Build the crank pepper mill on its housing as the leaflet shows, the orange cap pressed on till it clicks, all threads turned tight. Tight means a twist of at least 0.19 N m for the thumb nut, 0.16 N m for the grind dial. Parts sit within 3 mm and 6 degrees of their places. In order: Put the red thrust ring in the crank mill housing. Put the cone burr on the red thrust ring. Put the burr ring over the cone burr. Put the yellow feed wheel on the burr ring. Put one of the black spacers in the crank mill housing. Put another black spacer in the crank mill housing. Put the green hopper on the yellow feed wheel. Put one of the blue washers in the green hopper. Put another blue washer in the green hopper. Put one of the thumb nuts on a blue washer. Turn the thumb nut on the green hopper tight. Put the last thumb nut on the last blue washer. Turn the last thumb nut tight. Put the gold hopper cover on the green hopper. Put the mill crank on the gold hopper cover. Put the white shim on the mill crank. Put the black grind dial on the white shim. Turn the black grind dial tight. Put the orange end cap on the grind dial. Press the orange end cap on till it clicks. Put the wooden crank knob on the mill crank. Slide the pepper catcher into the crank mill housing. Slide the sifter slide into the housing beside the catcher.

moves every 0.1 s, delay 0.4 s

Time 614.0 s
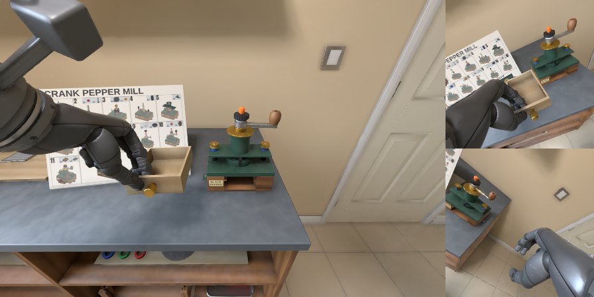C532 R581519295500600500500500600035t515521624i523572625m506572626r490540566l479539560e625525239 L468547297526597501507499400000t516461624i524446626m508446625r490457555l478458551e382524253 E500517

Lt506465481m497519488
hold
hold
hold
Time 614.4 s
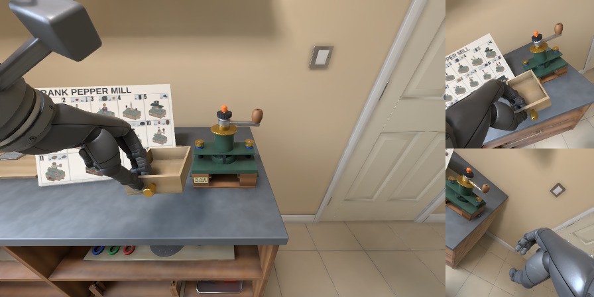C532 R581519295500600500500500600035t515521624i523572625m506572626r490540566l479539560e625525239 L467547297526597501507499400000t516461624i524446626m508446625r490457555l478458551e382524253 E500517

hold
hold
hold
hold
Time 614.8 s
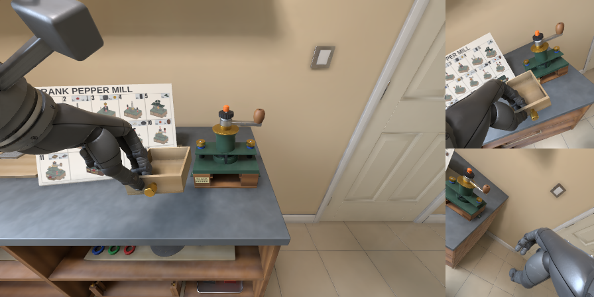C532 R581518295500600500500500600035t515521624i523572625m506572626r490540566l479539560e627525239 L468547296526596501507499400000t516461624i524446626m506446625r490457555l478458551e384524253 E500517

L508508502501500500500
L518519506502501500500
L529531509504502500500
L535537512505502500500
